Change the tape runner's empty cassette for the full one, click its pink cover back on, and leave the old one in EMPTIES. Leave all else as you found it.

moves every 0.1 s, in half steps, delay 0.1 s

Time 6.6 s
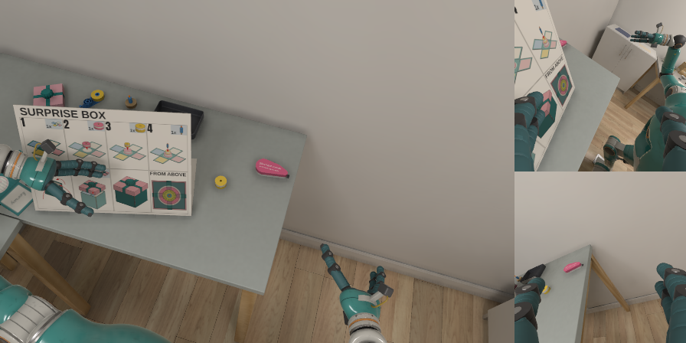C558 R568725332506534594589541479126t500425646i512574647m488574647e584761231 L420720369589545492511462408126t500575645i512426647m488426647e326747343

hold
R500496500 L500496500
R499488498e500492504 L499488498e503496505
R499476498e500484504 L499478498e505488509
R500468500e499472503 L499468498e504476507
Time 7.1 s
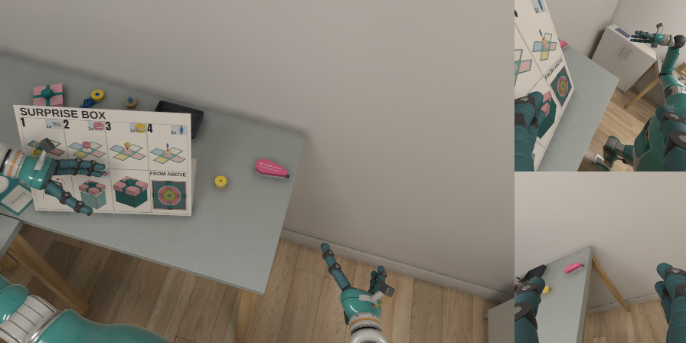C558 R568722332506534594589541479126t500425646i512574647m488574647e584759232 L420717369589545492511462408126t500575645i512426647m488426647e327746344

R500460500500500500500e499464503 L500460500e505466504
R499452498e501456502 L500452500502500499500e504458502
R499444498e502448503 L500444500e505452504
R500446500502500499500e501450502 L499446498e505452504
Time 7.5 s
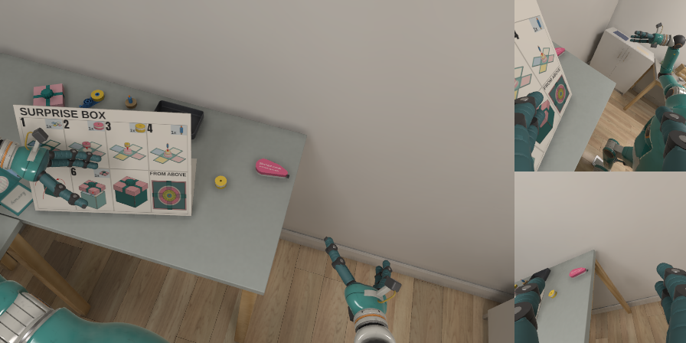C558 R568712332506534594589541479126t500425646i512574647m488574647e584749233 L420707369589545492511462408126t500575645i512426647m488426647e328737345

R500452500e500456500 L499454498e503456501
R500462500e498460501 L500462500e503464501
R500460500e499460498 L500460500e502462499
R500456500e499458498 L500456500e502458499
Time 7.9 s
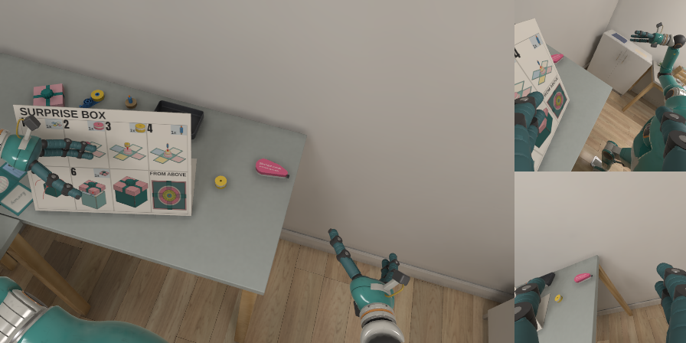C558 R568702332506533594589541480126t500425646i512574647m488574647e584740233 L420697369589545492511462408126t500575645i512426647m488426647e329728345

R501454497e499456498 L499454498e502456499
R501458497e498458497 L499458498e501460497
R500458500e497458495 L500458500e501458497
R500454500e497452495 L500454500502500499500e501454497
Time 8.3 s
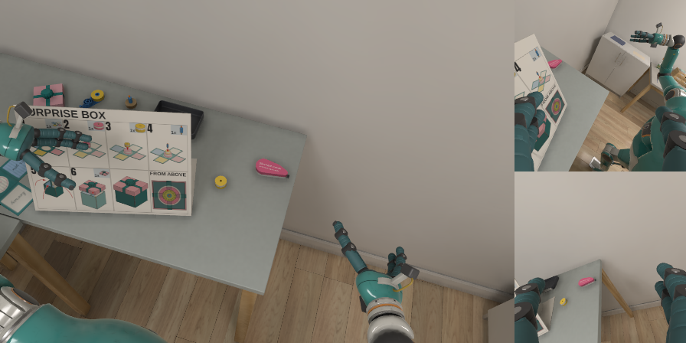C558 R568692331506533594589541480126t500425646i512574647m488574647e583730232 L420687368589545492511462408126t500575645i512426647m488426647e329718345

R499454498e496452493 L500454500e500454496
R499454498502500499500e495452491 L499454498e499452494
R499456498e496452489 L499454498e500454493
R499462498e496456489 L499460498e501458495
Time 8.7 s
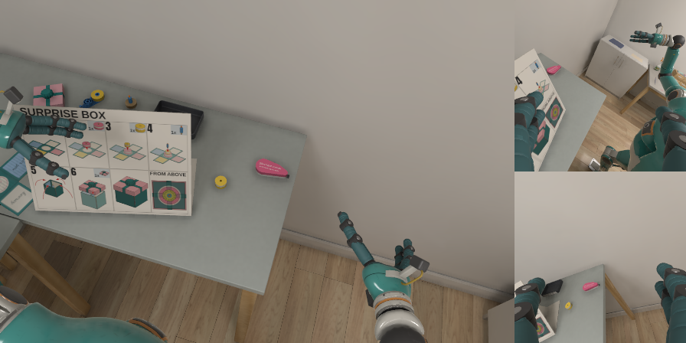C558 R568681331506533594589541480126t500425646i512574647m488574647e583719230 L420677368589544492511463408126t500575645i512426647m488426647e329708344

R500462500e495456491 L500464500e501462495
R500462500e494454490 L500464500e500460493
R501464502e494452485 L501464502e503460494
R502476503498500501500e493458483 L500472504e503468494
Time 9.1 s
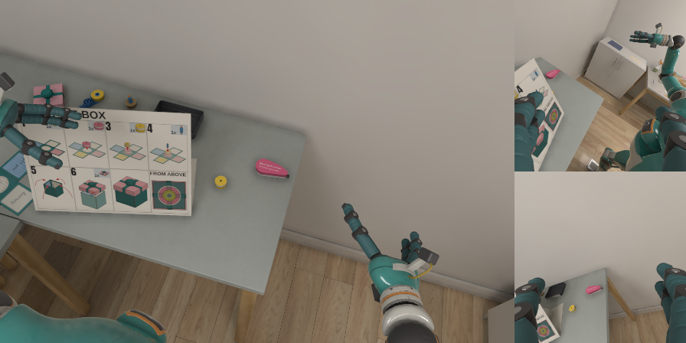C558 R568673331506532594589541480126t500425646i512574647m488574647e581709228 L420669368589544492511463408126t500575645i512426647m488426647e329699343

R502486503e490464483 L501484506498498501500e505476493
R503500505497500502500 L502498508497498502500e505492497
R502506503 L503506505e506502503
R502508503 L502508503498500501500
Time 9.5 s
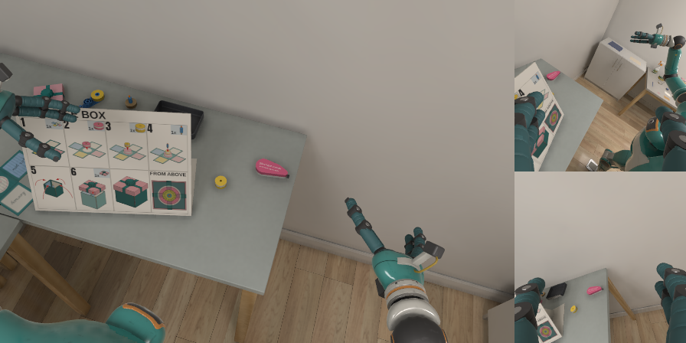C558 R569673332506535594589541479126t500425646i512574647m488574647e580704225 L420668370589545492511461409126t500575645i512426647m488426647e330697342

hold
hold
hold
hold
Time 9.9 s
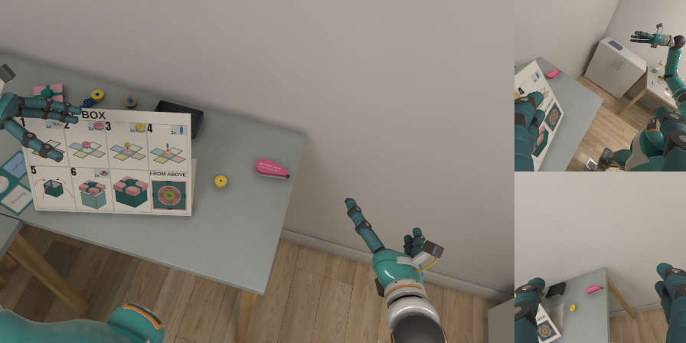C558 R569673332506534594589541479126t500425646i512574647m488574647e580704225 L420668370589545492511462408126t500575645i512426647m488426647e330697342

hold
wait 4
B500499503
B501495514
B501490528
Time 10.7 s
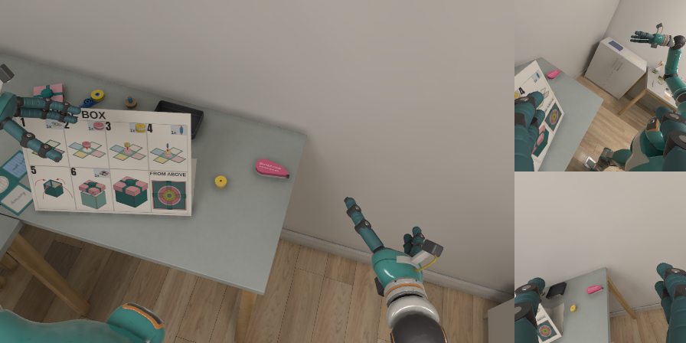C558 R568672334504534594589541481126t500425646i512574647m488574647e581704227 L419667369589545494513462409126t500575645i512426647m488426647e330697340

B502485542
B503482554
L502498499 B504479564
B504476569
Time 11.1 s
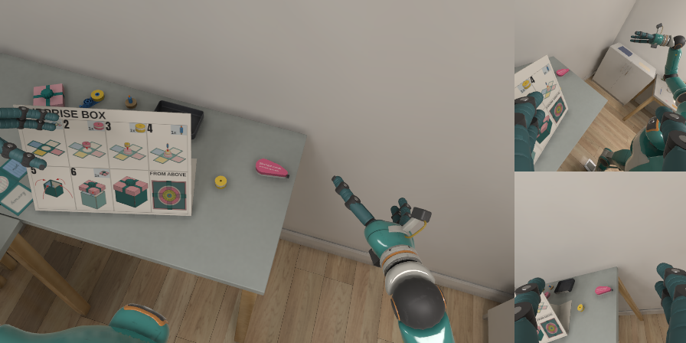C558 R562672351490534593591541495126t500425646i512574647m488574647e592704248 L409667362589545508527462412126t500575645i512426647m488426647e326697320

B504475571
B504476571
B504477567
B504480560
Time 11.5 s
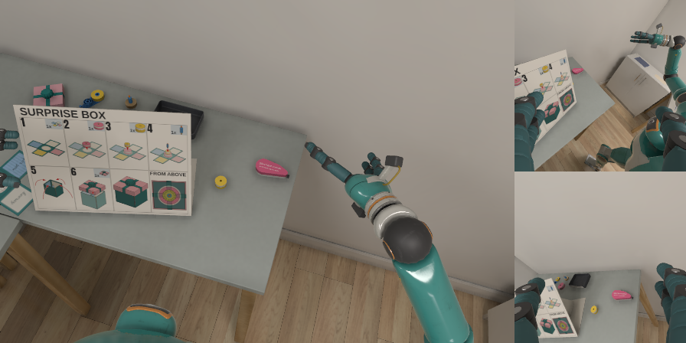C558 R550672373470534589590541515126t500425646i512574647m488574647e601704279 L398667351585545527546462420126t500575645i512426647m488426647e326697291

B503483550
B502487538
B501492524
B500497510
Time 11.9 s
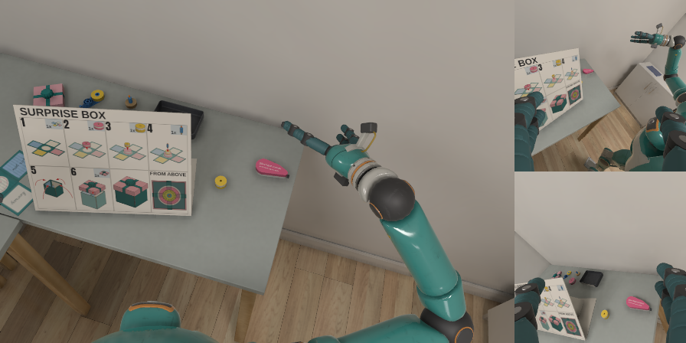C558 R541672384459534585587541525126t500425646i512574647m488574647e603704297 L393667344581545537555462426126t500575645i512426647m488426647e328697276

hold
hold
hold
hold
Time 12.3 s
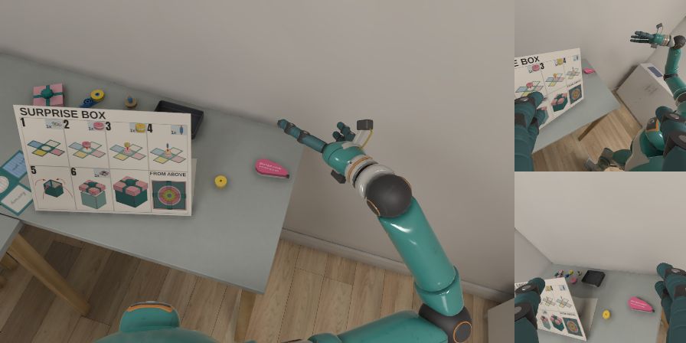C558 R540672384459534585587541526126t500425646i512574647m488574647e603704297 L393667343581545537555462426126t500575645i512426647m488426647e328697275

hold
hold
hold
L500500500
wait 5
R497526511497496483500t500504500i500496500m500496500 L523522503504504502500t500496500i500504500m500504500
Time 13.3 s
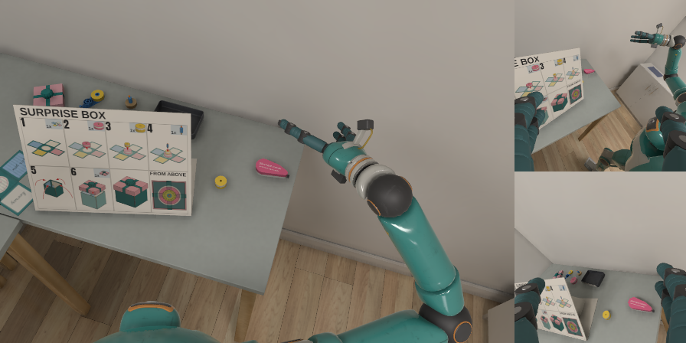C558 R540672384459534584587541526126t500425646i512574647m488574647e603704297 L393667343581545537555462426126t500575645i512426647m488426647e328697275

R494558522494490466500t500512500i500488500m500488500 L549548504508508507500t500488500i500512500m500512500
R491586533490482450500 L571570507513510511500t500488500i500512500m500512500
R489602541486476441500t500510499i500489499m500489499 L584584509516512512500t500490500i500511500m500511500
R490608543484472440500t500507499i500490499m500490499e491444528 L588588509516514512500t500493500i500511500m500511500
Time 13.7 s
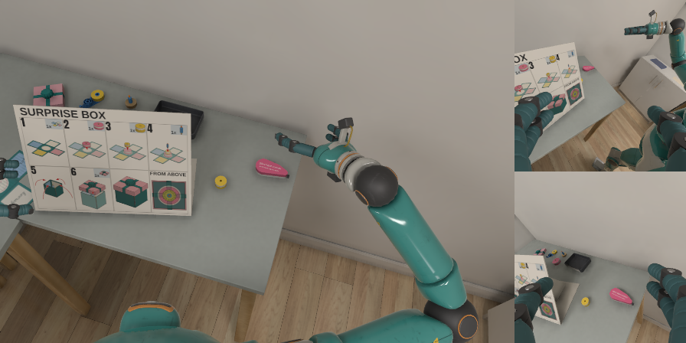C558 R538690391464554576593512535107t500437646i512561647m488561647e603695298 L407681345581548535552472419107t500563646i512439647m488439647e330704278

R492608542482470441500t500506500i500489500m500489500e482486552 L588588509516514512500t500494500i500511500m500511500
R490608543483466443500t500506500i500488500m500488500e469514574 L589588510516514512500t500494500i500504500m500504500
R488614544479462445500t500506500i500487500m500487500e460528581 L589590510516514512500t500494500i500504500m500504500
R488614544478458446500t500508500i500488500m500488500e451534582 L591588509519516512500t500501500i500503500m500503500
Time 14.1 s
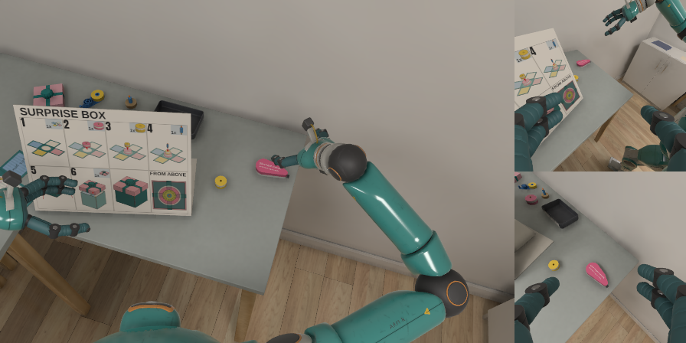C558 R537715400476577559579480558086t500445645i512547647m488547647e597696312 L427701346580551532544487411091t500555646i512447647m488447647e334712286

R487614545477456449500t500508500i500488500m500488500e445538581 L591590509519516512500t500484501i500517500m500517500
R487614545475454452500t500509500i500495500m500495500e437538578 L591592509516516512500t500498500i500501500m500501500
R487612542472454456500t500509500i500495500m500495500 L591592509516516512500t500489500i500507500m500507500e555560554
R491588536478460466500t500509500 L594588510518516511500t500504499i500493500m500493500
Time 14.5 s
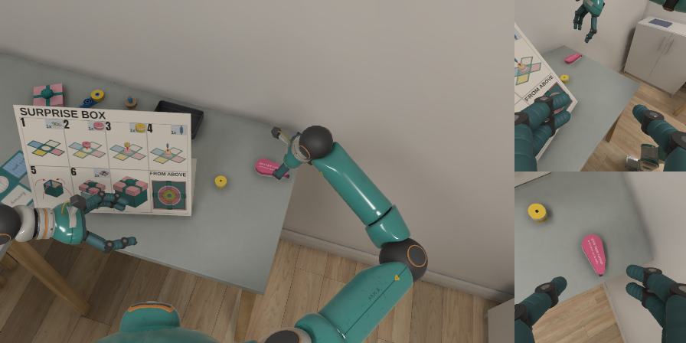C558 R534740409491593537544471585066t500454646i512538647m488538647e583704330 L447721348579554529532503405077t500549647i512454647m488454647e343723297

R494570525481470476500t500509500 L592592511516514512500
R496536514490482487500t500509499i500490499m500490499 L591590509516514512500t500505499
Rt500502500i500499500m500499500 L589590510518516511500
Rt500501500 L576576507514514508500
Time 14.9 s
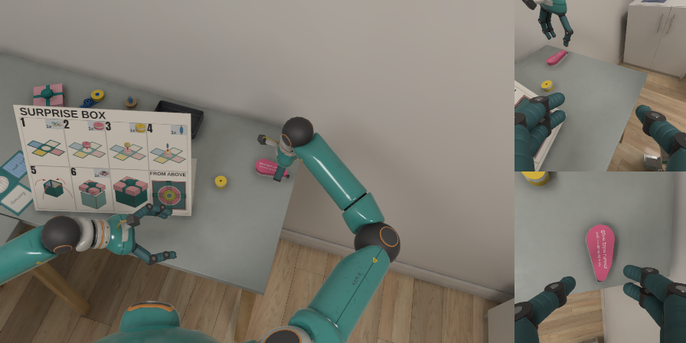C558 R533750413497596527527475593051t500464645i512532646m488532646e576706335 L468741350579556526519517403084t500551646i512450647m488450647e358735306

L556556504508510507500
L530532503505504504500
hold
hold
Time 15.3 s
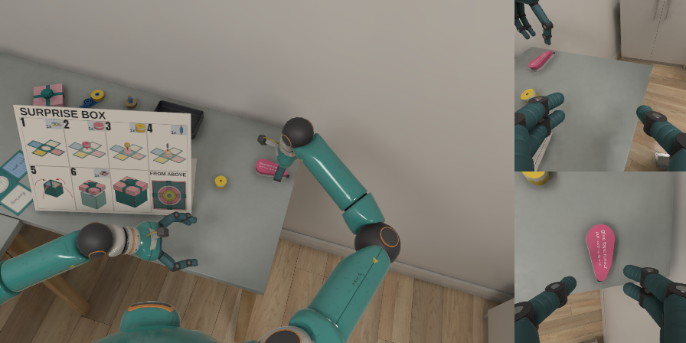C558 R533749413497596527527475593054t500463645i512535647m488535647e577706335 L476749350578558525514522404085t500552646i512450647m488450647e365739308

L498500501500500500500
hold
R501504502497500499500
R498518513485500497500
R495536526472500496500
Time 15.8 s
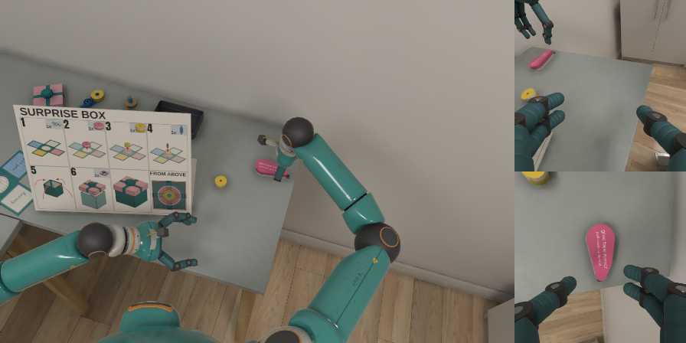C558 R534750413497597525527476593055t500463645i512535647m488535647e574706337 L475749350578558525514522404085t500552646i512450647m488450647e364739308

R493550532467498496500
R494554529467498496500
R496550516477500497500
R499546505
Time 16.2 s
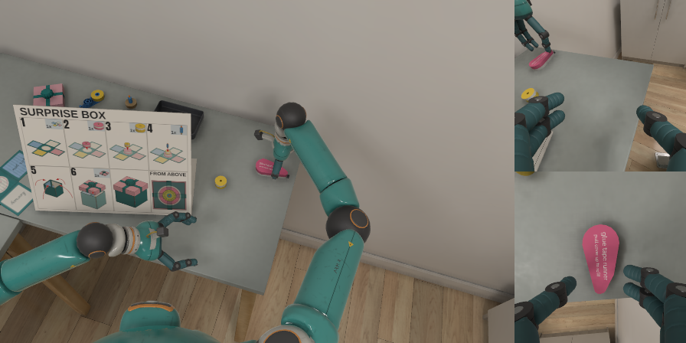C558 R532761419499600501526499597055t500463645i512535647m488535647e556707348 L475749350578558525514522404085t500552646i512450647m488450647e364739308

R503534501
hold
hold
hold
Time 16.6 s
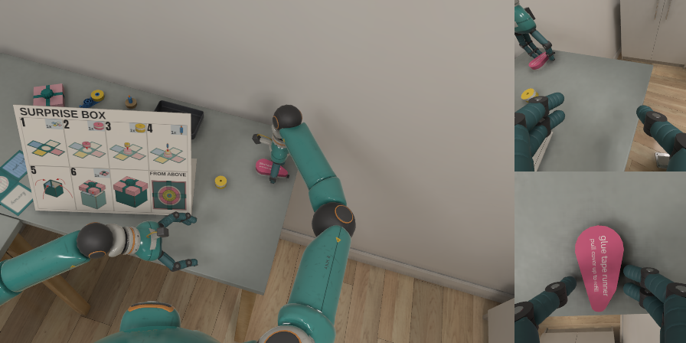C558 R532767419500600500526500597055t500463645i512535647m488535647e555708347 L475749350578558525514522404085t500552645i512450647m488450647e364739308

L500500500
Rt500505500i500495500m500495500
hold
Rt500505500i500495500m500495500
Rt500505500i500495500m500495500
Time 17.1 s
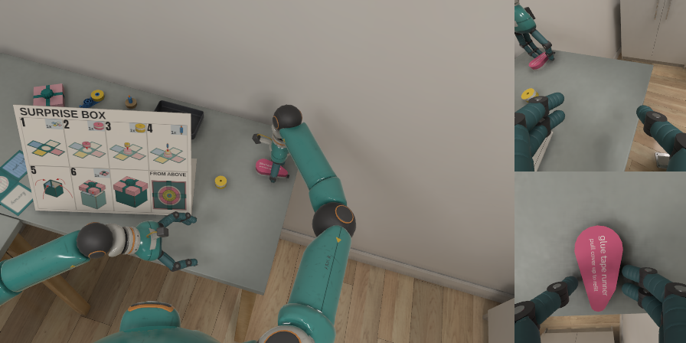C558 R532766419500600500526500596047t500467645i512531647m488531647e555709347 L475749350578558525514522404085t500552646i512450647m488450647e364739308

Rt500505500i500495500m500495500
Rt500505500i500495500m500495500
Rt500505500i500495500m500495500
Rt500505500i500495500m500495500
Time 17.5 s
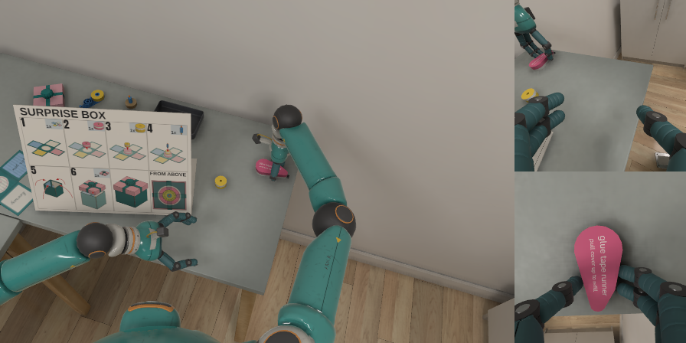C558 R532766419500600500526500596037t500472645i512526647m488526647e555709347 L475749350578558525514522404085t500552646i512450647m488450647e364739309

Rt500501500i500499500m500495500
Rt500499500m500495500
Rm500495500
Rm500495500
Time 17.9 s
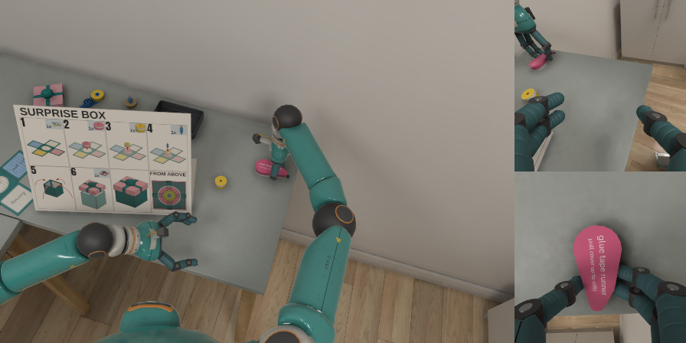C558 R532766419500600500526500596033t500473646i512526647m488521647e555708347 L475749350578558525514522404085t500552646i512450647m488450647e364739309

Rt500503499i500497499m500498499
Rt500519494i500486496m500489496
Rt500526490i500481494m500484493
Rt500527489i500480493m500481492
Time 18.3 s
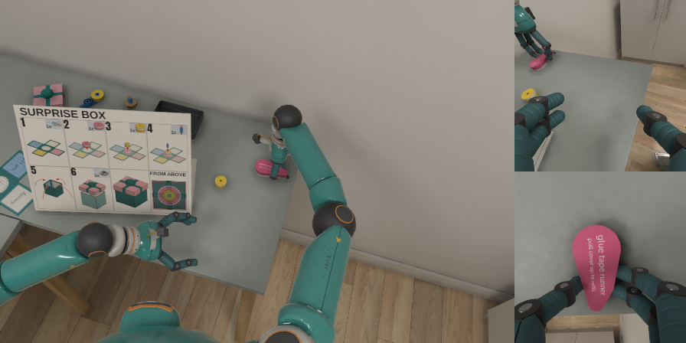C558 R532766419500600500526500596029t500475645i512524646m488519646e555709347 L475749350578558525514522404085t500552645i512450647m488450647e364739309

R499492498t500530486i500476491m500477490
R499468494503502501500t500533484i500473489m500475489
R495450487508508502500t500533483i500472488m500474488
R485454467515516505500t500534483i500471488m500472487
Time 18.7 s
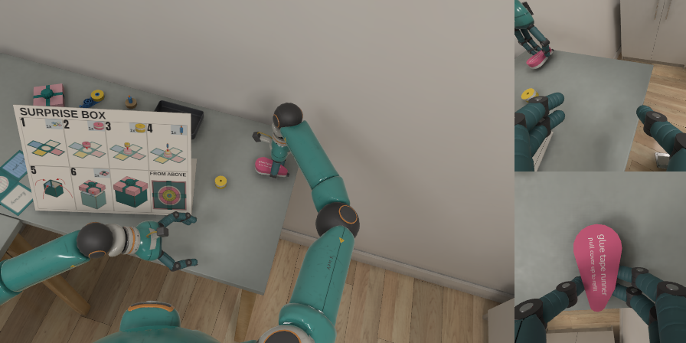C558 R532760417499600503529497596027t500477644i512524646m488519646e560707346 L475749350578558525514522404085t500552645i512450647m488450647e364739309

R478466450520522507500t500534482i500470488
R476472442524526509500t500538478i500466485m500468484e573516450
R469478430527530514500t500542475i500463483m500465482e571520443
R462488418529536518500t500543473i500462481m500464480e568520437
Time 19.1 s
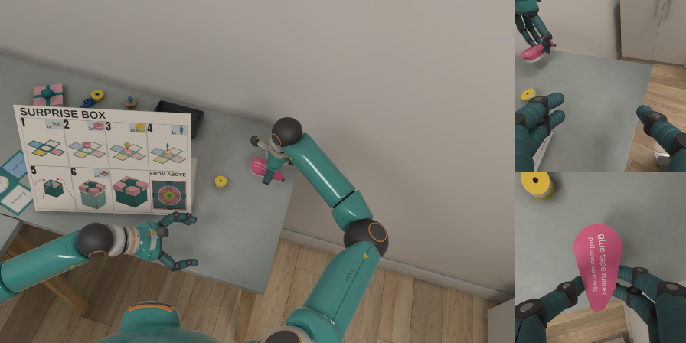C558 R526754405495597522548483586027t500477644i512524646m488518646e576710335 L475749350578558525514522404085t500552646i512450647m488450647e364739308

R455492408524540518500e554518445
R448498396514546520500m500464481e534522459
R444500392497550518500e507526484
R444504392478550513500
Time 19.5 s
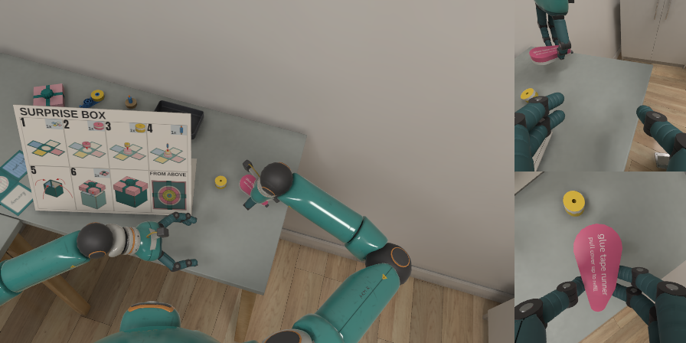C558 R515753384492593535576483563027t500477644i512524646m488518646e583714326 L475749350578558525514522404085t500552645i512450647m488450647e364739309

R447514397462548506500e463516531 L506508503501500495500
R449520405456546500500e458492543 L523520507504500486500
R456528421459540496500e464478542 L537534511507500480500
R468538442467530496500e472486528 L544540516509500476500
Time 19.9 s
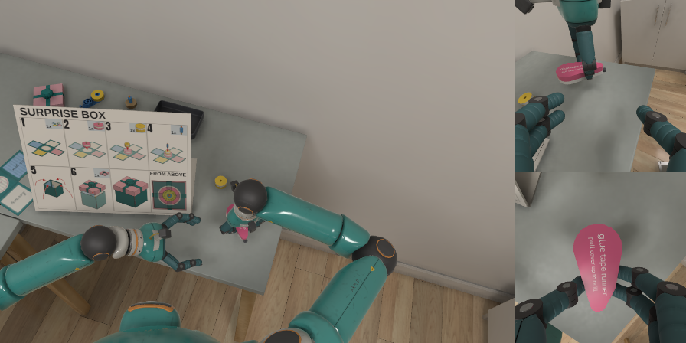C558 R505758362498600510593498536027t500477644i512524646m488518646e576714334 L480753352583550526516523404085t500552645i512450647m488450647e367744305

R482544464479518496500e482506513 L544538516509500476500
R491544484490508499500e491516501 L538534513507498477500
R498534497 L526526508505498485500
R500514500 L510510506
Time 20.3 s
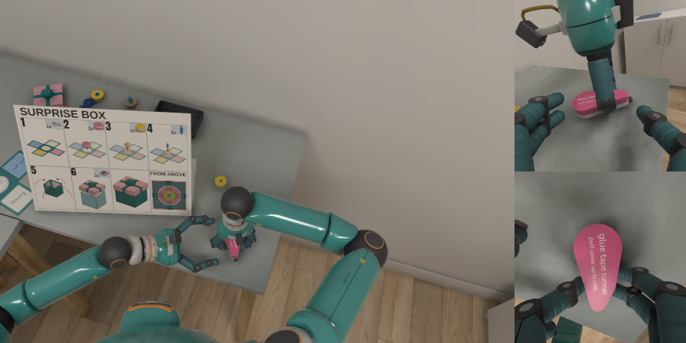C558 R502767357500600500596500528027t500477644i512524646m488518646e573716335 L488760355589535529521526406085t500552645i512450647m488450647e373752300

L503502501499500498500
hold
L500500500500500500500
L510502501
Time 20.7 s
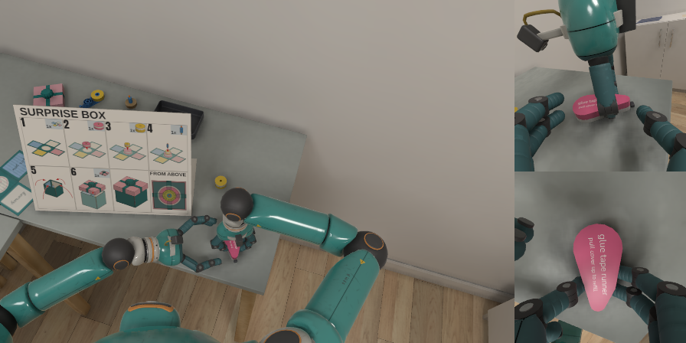C558 R502767357500600500596500528027t500477644i512524646m488518646e573716335 L489760355590534529521525406085t500552645i512450647m488450647e373752300

Rt500542474m500464480 L527506503
L541510506
L551512507
L543518507
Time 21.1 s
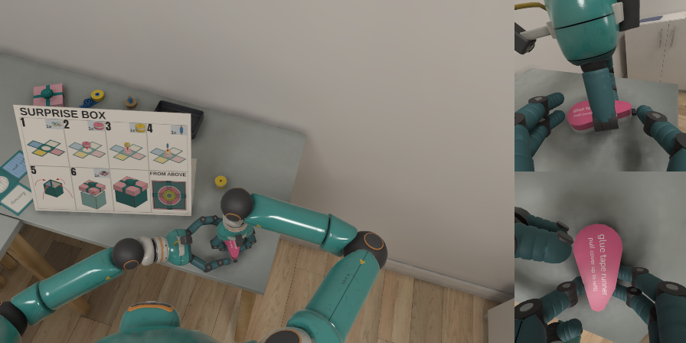C558 R502767357500600500596500528027t500477644i512524646m488518646e573716335 L497762356590534529521526406085t500552645i512450647m488450647e381754303

L525524504
R500500500 L510522506
L501512509
R500498500 L498506508
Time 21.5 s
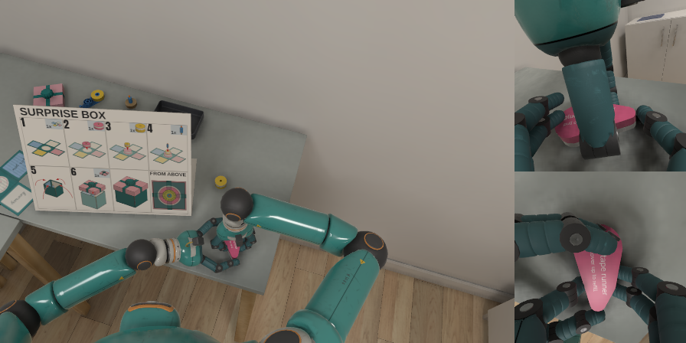C558 R502767357500600500596500528027t500477644i512524646m488518646e573716335 L501766357590534529521526406085t500552645i512450647m488450647e384755303

R500494500497500499500 L499512505
R500492500495500499500 L499518503
R498488501495500499500 L498520501m500499499
R498482501495500499500 L497524502
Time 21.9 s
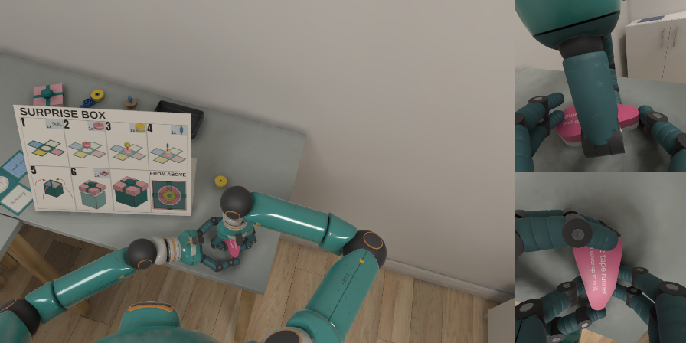C558 R502766358501600498596500528027t500477644i512524646m488518646e572716335 L501766357590533529521525405086t500552645i512450647m488449647e384755304

R500482500495500499500 L497528502t500499500
R501488502 L498528504500500504500m500501500
L496528505
Lt500500501m500503501
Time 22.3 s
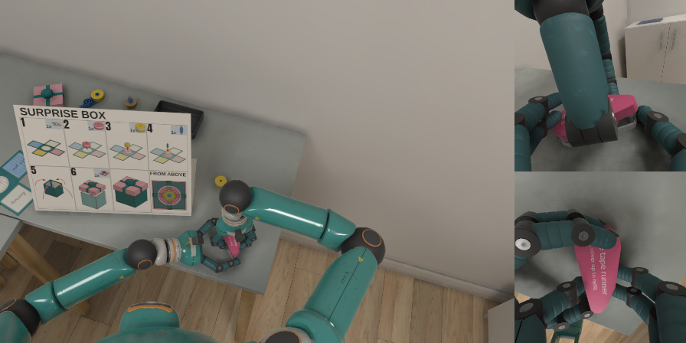C558 R502764358502600495596500528026t500477644i512524646m488518645e572715336 L501767357591532528521524405086t500552645i512450647m488447646e384755304

hold
Lm500504501
L496512505
Rt500535479i500462480m500472485 L499480498m500512501
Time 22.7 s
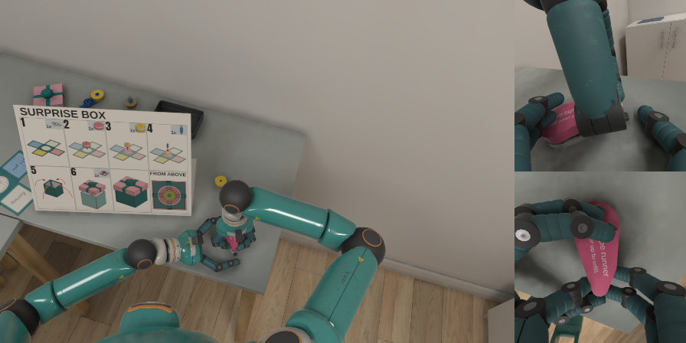C558 R503763357502600495596500528000t500495637i512515643m488498637e572715336 L500767358590533529521525405091t500553646i512450647m488439645e383755304

Rt500526483i500469485m500486494 L487456494500500507500m500516502
Rt500520487i500480491m500485494 L463442489497500511500m500509501
R499492498t500520487i500484493m500484493 L446452483496500516500m500501500
R499486498503500501500t500486510i500510508m500512509 L453472483495502515500m500497500
